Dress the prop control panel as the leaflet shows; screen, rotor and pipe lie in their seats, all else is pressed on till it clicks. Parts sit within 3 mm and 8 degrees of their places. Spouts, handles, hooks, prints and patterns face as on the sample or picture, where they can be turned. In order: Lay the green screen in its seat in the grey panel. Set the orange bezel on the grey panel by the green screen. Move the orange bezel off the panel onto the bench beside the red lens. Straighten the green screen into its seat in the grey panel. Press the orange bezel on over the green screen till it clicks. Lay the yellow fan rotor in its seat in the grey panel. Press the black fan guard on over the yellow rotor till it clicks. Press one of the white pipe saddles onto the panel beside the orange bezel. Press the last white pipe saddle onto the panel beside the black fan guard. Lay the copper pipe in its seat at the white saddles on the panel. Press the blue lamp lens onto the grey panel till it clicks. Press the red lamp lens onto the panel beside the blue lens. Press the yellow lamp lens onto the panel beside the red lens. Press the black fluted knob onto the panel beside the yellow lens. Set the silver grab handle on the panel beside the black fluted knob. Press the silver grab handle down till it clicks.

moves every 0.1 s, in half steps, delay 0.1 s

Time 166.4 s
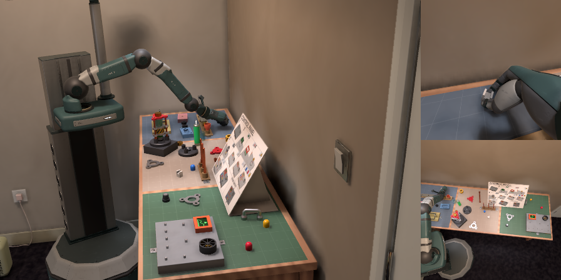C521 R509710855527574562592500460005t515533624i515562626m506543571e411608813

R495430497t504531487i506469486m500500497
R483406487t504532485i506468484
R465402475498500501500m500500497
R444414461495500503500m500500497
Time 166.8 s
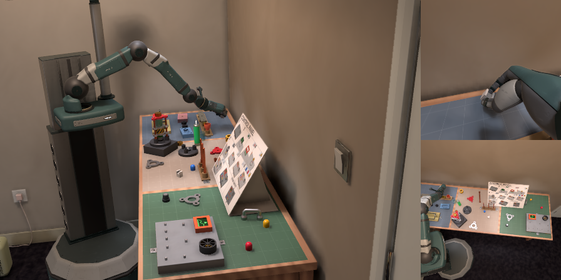C521 R507695854527574561592500460003t516534624i516561625m506544568e407598812

R428426451493500502500
R418436447494500501500i505468484m500500497
R414440448493500502500
R414442450493500502500
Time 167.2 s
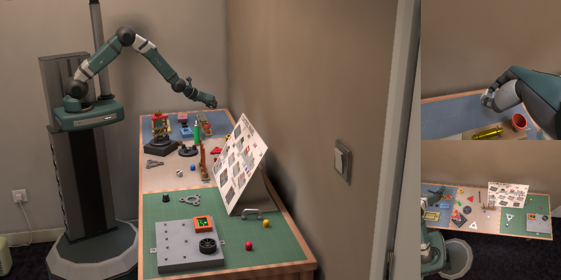C521 R492681843527577558591499460003t516535624i516561625m506544565e396579806

R414440450493500502500m500501499
R413442452493500502500
R422448458493500502500
R438458466493500502500
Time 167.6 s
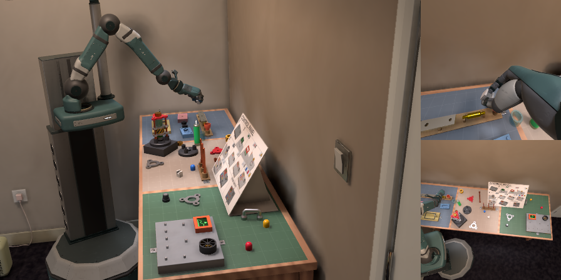C521 R475669833526579555591498459003t516535624i516561625m506544563e380564800

R460474478
R482488491
hold
hold
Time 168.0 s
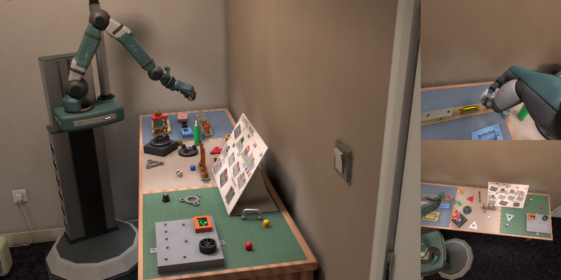C521 R468664829526581553591498459003t516535624i516561625m506545563e370558797

hold
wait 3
R500500500 B501500497
B506500491
B512500480
